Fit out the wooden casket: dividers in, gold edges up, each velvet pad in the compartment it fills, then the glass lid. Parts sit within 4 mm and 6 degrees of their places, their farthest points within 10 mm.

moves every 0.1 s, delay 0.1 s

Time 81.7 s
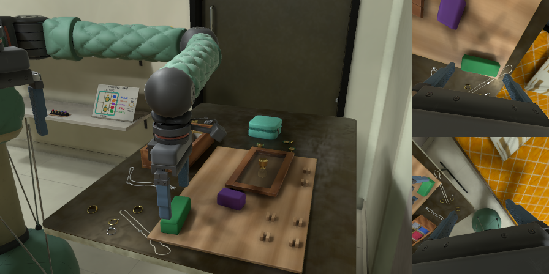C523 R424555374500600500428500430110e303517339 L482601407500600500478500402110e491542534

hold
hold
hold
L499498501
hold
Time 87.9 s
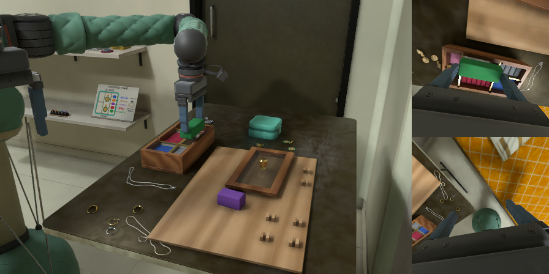C523 R424555373500600500428500430110e303517339 L488593492500600500463500407095e476538618

hold
hold
hold
hold
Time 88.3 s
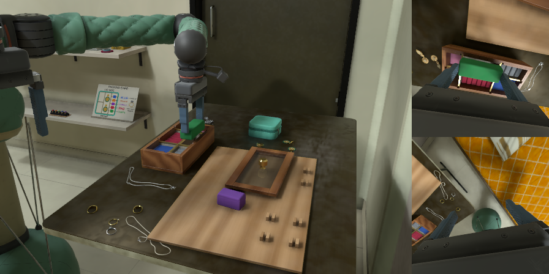C523 R424555374500600500428500430110e303516339 L488593492500600500463500407095e476538618

hold
hold
hold
hold
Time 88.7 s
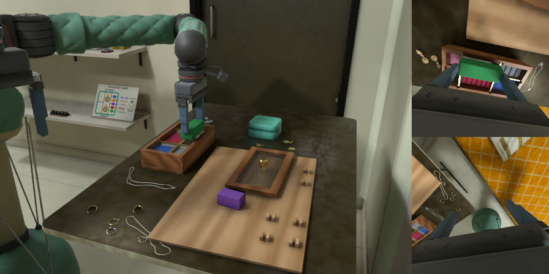C523 R424555374500600500428500430110e303516339 L488593492500600500463500407095e476538618

hold
hold
hold
hold
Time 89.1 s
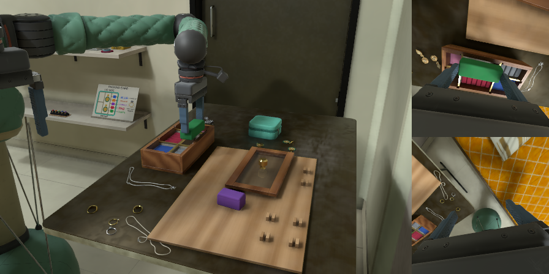C523 R424555374500600500428500430110e303516339 L488593492500600500463500407095e476538618

hold
hold
hold
hold
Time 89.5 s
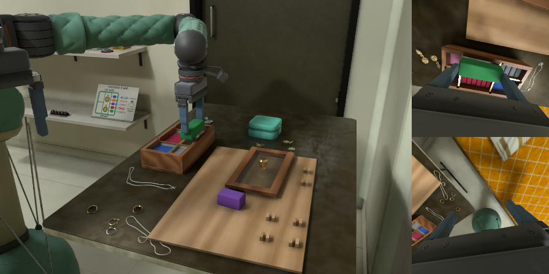C523 R424555374500600500428500430110e303516339 L488593492500600500463500407095e476538618

hold
hold
hold
hold
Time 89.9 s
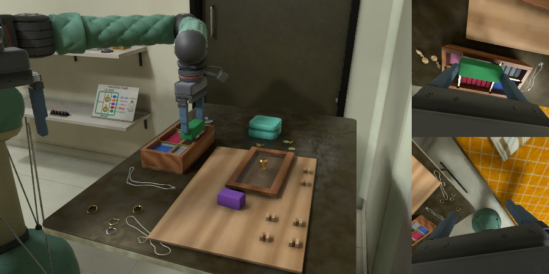C523 R424555374500600500428500430110e303516339 L488593492500600500463500407095e476538618

hold
hold
hold
hold
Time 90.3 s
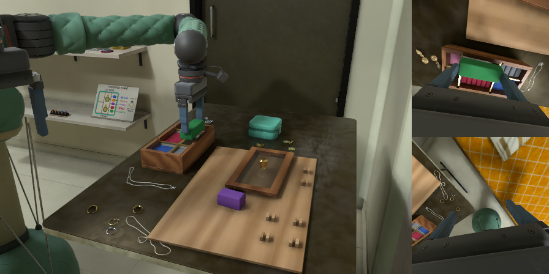C523 R424555374500600500428500430110e303516339 L488593492500600500463500407095e476538618

hold
hold
hold
hold
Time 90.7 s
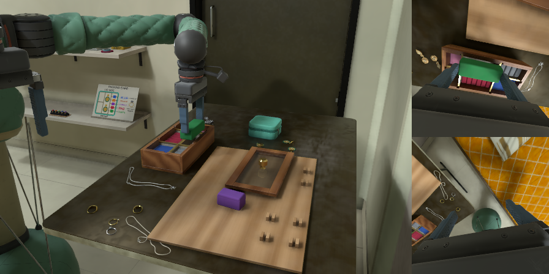C523 R424555374500600500428500430110e303516339 L488593492500600500463500407095e476538618

hold
hold
hold
hold
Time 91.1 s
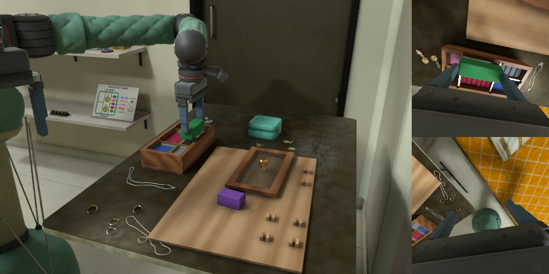C523 R424555374500600500428500430110e303516339 L488593492500600500463500407095e476538618

hold
hold
hold
hold
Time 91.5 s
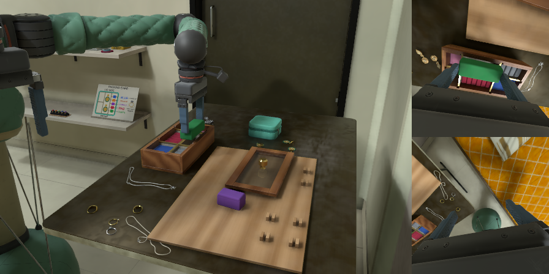C523 R424555374500600500428500430110e303516339 L488593492500600500463500407095e476538618

hold
L498499500
L498501500
L499503500
L499503500
L499503500
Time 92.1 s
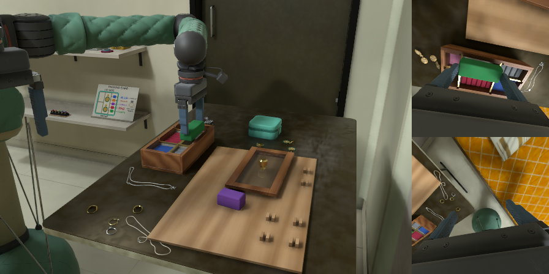C523 R424555374500600500428500430110e303516339 L488594492500600500463500407095e476538618

L499503500
L499503500
L498503500
L498503501
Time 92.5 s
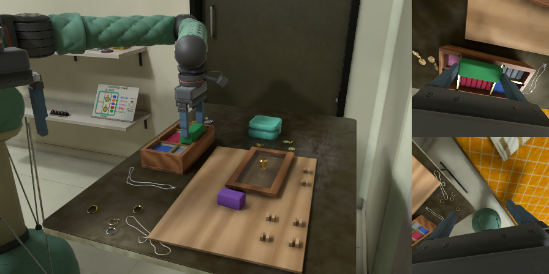C523 R424555374500600500428500430110e303516339 L488597492500600500463500407095e476539618

L499504501
L499504500
L499503500
L499503500
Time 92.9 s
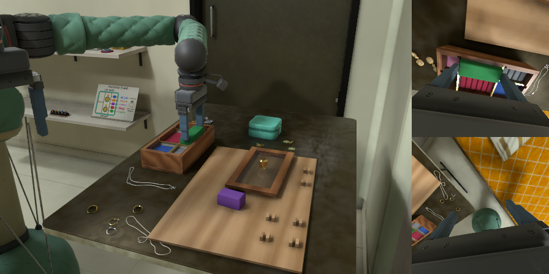C523 R424555374500600500428500430110e303516339 L488599492500600500463500407095e476539618

L499503500500500500508
L499503500
L499503500500500500510
L499502500500500500508
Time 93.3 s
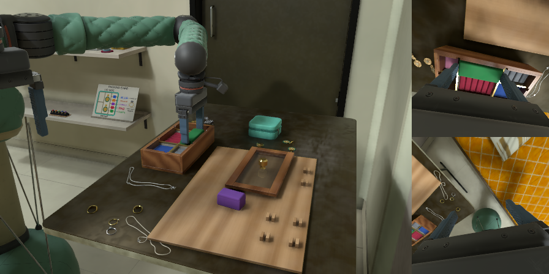C523 R424555374500600500428500430110e303516339 L488601492500600500463500407104e476540618

hold
hold
hold
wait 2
L500490498500500500460
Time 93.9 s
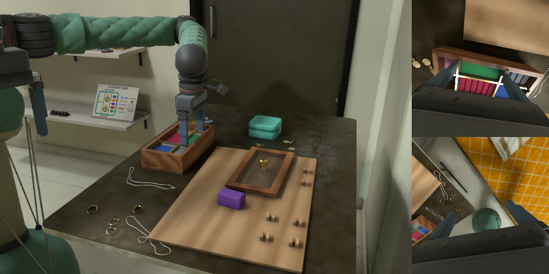C523 R424555374500600500428500430110e303516339 L488602492500600500463500407103e476540618

L501482494500500499460
L505479480500501499460
L510481466500502500460e519497462
L513488455500503500478e522498453
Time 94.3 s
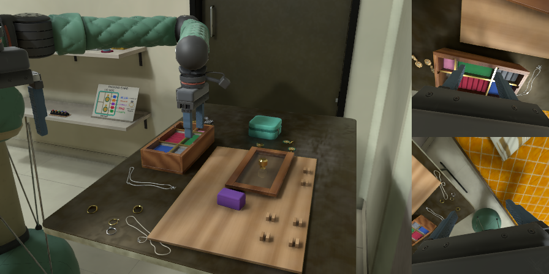C523 R424555374500600500428500430110e303516339 L490596487500600500462500407063e478539614

L515493450e522499446
L515497449500502500500
L515496450500503500500
L515498450500503499500
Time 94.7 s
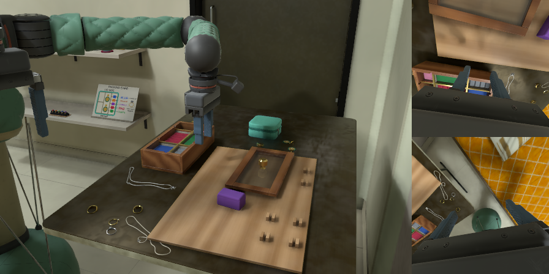C523 R424555374500600500428500430110e303516339 L498594463499600500459500409046e488539589

L516498448499503499500
L516498448499503499500e510503444
L515499450500502499500e508500442
L515501450500503499500e506500441
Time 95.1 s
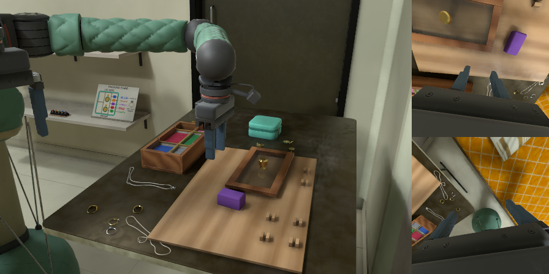C523 R424555374500600500428500430110e303516339 L505593441500600500455500411046e492539567

L515504451
L513507458499502500500
L509511468499502500500
L505513484
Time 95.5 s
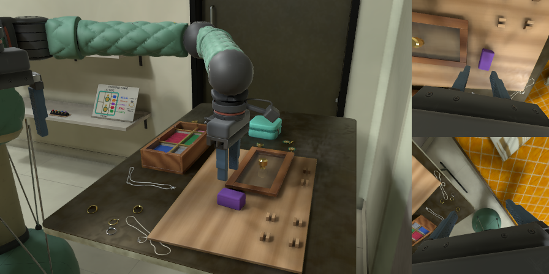C523 R424555373500600500428500430110e303517339 L510597423499600500452500412046e492541549

L501510494
L499505500500500499500
hold
hold
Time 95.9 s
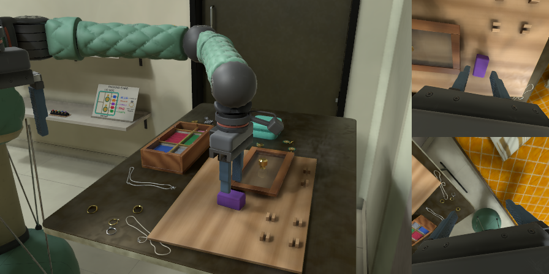C523 R424555374500600500428500430110e303517339 L511601421500600500452500412046e492542547

L499498500
L499499500
L499505500
L499510500
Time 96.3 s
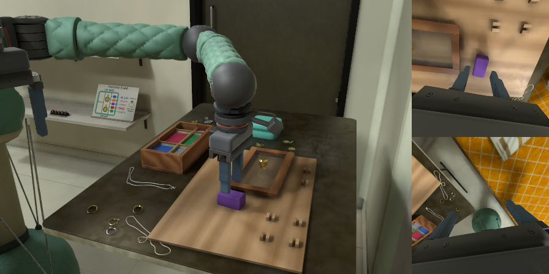C523 R424555374500600500428500430110e303517339 L511601421500600500452500413046e492542547

L499512500
L499509500
L499505500
hold
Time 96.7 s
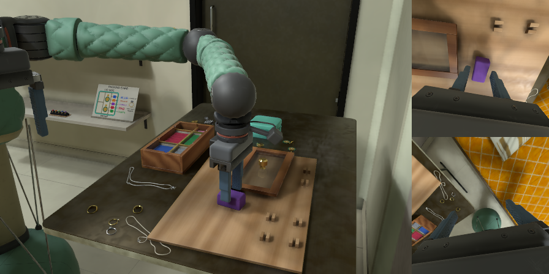C523 R424555374500600500428500430110e303517339 L511606421500600500452500412046e492544547

hold
L498498500500500500477
hold
L499498500
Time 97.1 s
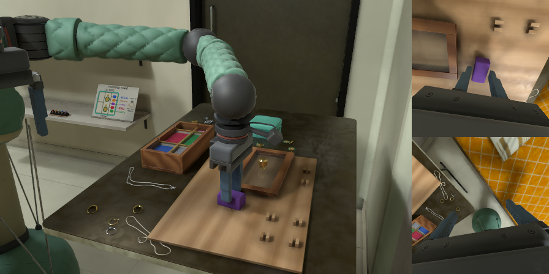C523 R424555374500600500428500430110e303517339 L511606421500600500452500412032e492545547

hold
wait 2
L499489501
L499478501
L497466505
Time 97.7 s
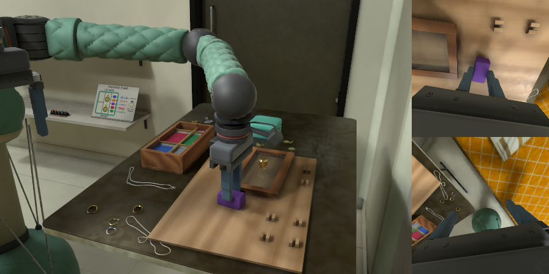C523 R424555374500600500428500430110e303517339 L511605421500600500452500412031e492544547

Re506504501 L494460513500499500500e501486506
L490464528e501486522
L486475542500498500500
L483486552
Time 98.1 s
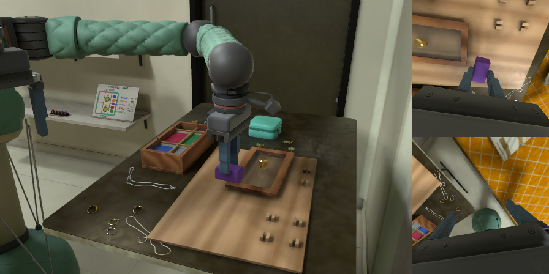C523 R424555374500600500428500430110e303517339 L509591427500600500452500412031e492538554

L481494555501498501500
L481499554501498501500e494503546
L481499554501498500500e491500548
L481499555500498500500
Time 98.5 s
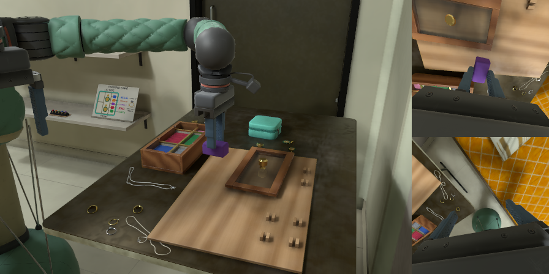C523 R424555374500600500428500430110e303517339 L502588450500600500455500411031e491538576

L481499556500497501500
L481499556
L481499554501498500500
L481499554501498500500
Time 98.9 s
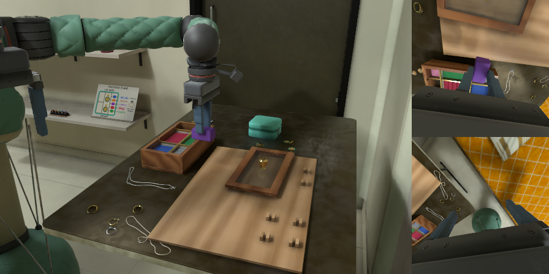C523 R424555374500600500428500430110e303517339 L495588473500600499458500409031e484538600

L482499554501498501500
L482499555500497501500
L482501554
L484504547500498500500
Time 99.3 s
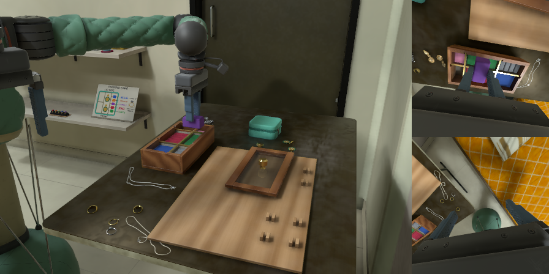C523 R424555374500600500428500430110e303517339 L488588497500600500461500408031e474539622

L487508538
L491510523501499500500
L496509510
L498504502
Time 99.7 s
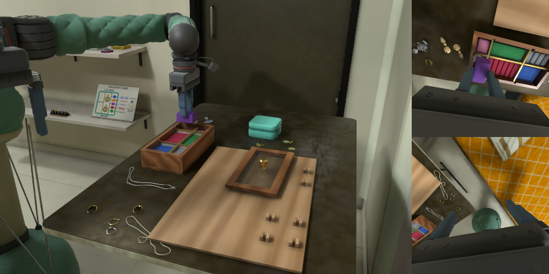C523 R424555374500600500428500430110e303517339 L482592513500600500463500407031e463538638

hold
hold
hold
hold
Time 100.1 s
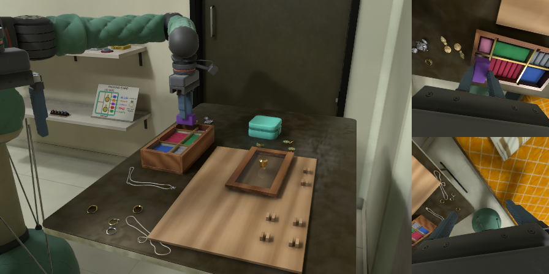C523 R424555374500600500428500430110e303517339 L482593514500600500463500407031e463538638

L499499500
hold
L499499499
hold
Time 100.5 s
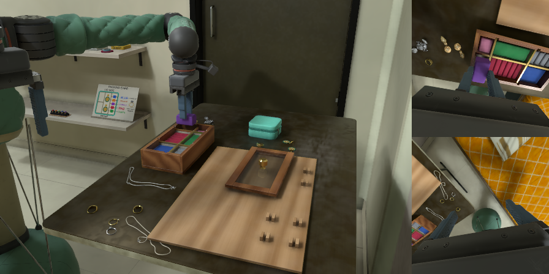C523 R424555374500600500428500430110e303517339 L483593514500600500463500407031e463538638

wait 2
L498499500
L498501500
L498502500
L499503500
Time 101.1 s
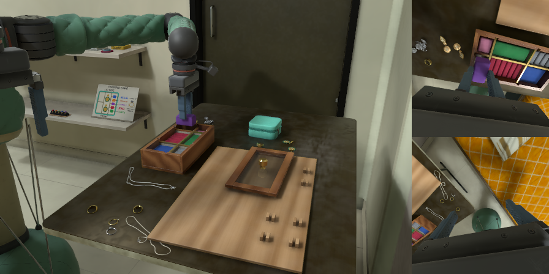C523 R424555374500600500428500430110e303517339 L482594513500600500463500407031e463539638

L499504500
L499504500
L499503500
L499503500
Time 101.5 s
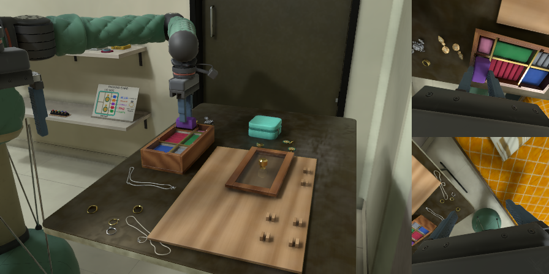C523 R424555374500600500428500430110e303517339 L482596513500600500463500407031e463539638

L499504500
L499504500
L498504500500500500508
L498504500
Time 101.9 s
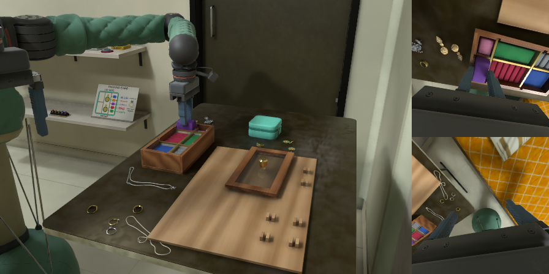C523 R424555374500600500428500430110e303517339 L482598513500600500463500407031e463539638

L499502500500500500510
L499500500500500500509
hold
hold
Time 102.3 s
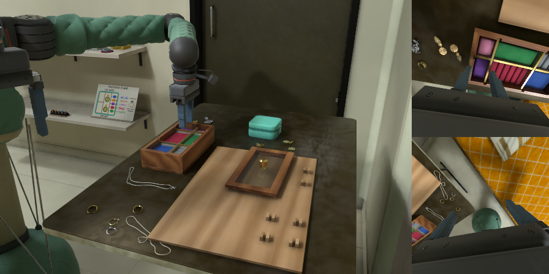C523 R424555374500600500428500430110e303517339 L482600513500600500463500407041e463539638

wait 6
L499497501
hold
hold
hold
L501491497
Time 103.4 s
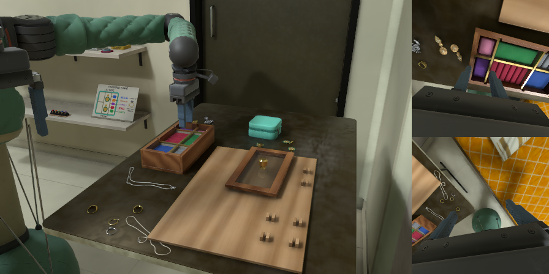C523 R424555374500600500428500430110e303517339 L482600514500600500463500407041e463539638

L505484493
L514483483
Re505503501 L525487473e523499468
L532491465
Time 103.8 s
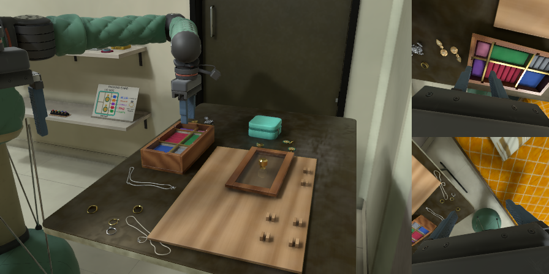C523 R424555374500600500428500430110e303517339 L487595508500600500463500407041e468539631

L535494462
L535498461
L535498462499501499500
L534498462e523500455
